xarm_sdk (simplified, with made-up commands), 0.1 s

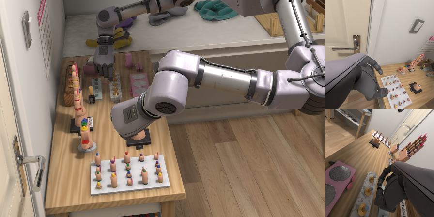R 353 -469 58, 0 0 -100, 34 94 0, 1, tips 16 34 108, 22 55 109, 5 45 63, -12 43 55, -28 40 51. L 440 312 310, -29 -67 -69, -96 25 16, 24, tips 15 -20 125, 23 -73 125, 5 -43 74, -11 -40 66, -27 -38 59. Base. Camera 675 1431 949, -24 -85 -47, -96 29 -5
right.set_servo_cartesian([352.9, -469.1, 57.6, 179.9, 0.0, 160.1])
right.set_gripper_position(11)
right.move_thumb(15.6, 33.5, 108.1)
right.move_index(21.6, 55.1, 109.1)
right.move_middle(5.0, 44.6, 62.5)
right.move_ring(-11.8, 42.7, 55.4)
right.move_little(-27.6, 39.6, 50.9)
left.set_servo_cartesian([440.4, 311.8, 310.0, 167.2, -45.2, -95.4])
left.set_gripper_position(208)
left.move_thumb(14.8, -19.6, 124.8)
left.move_index(22.8, -72.7, 125.2)
left.move_middle(5.0, -43.4, 74.4)
left.move_ring(-11.3, -40.4, 66.0)
left.move_little(-27.1, -38.0, 59.5)
base.move(0.0, 0.0, 0.0)

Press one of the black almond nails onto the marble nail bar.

right.set_servo_cartesian([345.5, -469.7, 53.1, 179.9, 0.0, 156.3])
right.set_gripper_position(0)
right.move_thumb(16.7, 39.4, 105.5)
right.move_index(21.6, 49.5, 106.0)
right.move_middle(5.0, 44.7, 62.6)
right.move_ring(-11.7, 42.7, 55.4)
right.move_little(-27.4, 39.7, 50.8)
left.set_servo_cartesian([440.4, 311.7, 310.0, 167.2, -45.2, -95.4])
left.set_gripper_position(207)
left.move_thumb(14.5, -19.4, 124.4)
left.move_index(22.6, -72.7, 125.2)
left.move_middle(5.0, -43.4, 73.8)
left.move_ring(-11.3, -40.2, 65.6)
left.move_little(-26.9, -38.0, 59.5)
base.move(0.1, 0.0, 0.0)
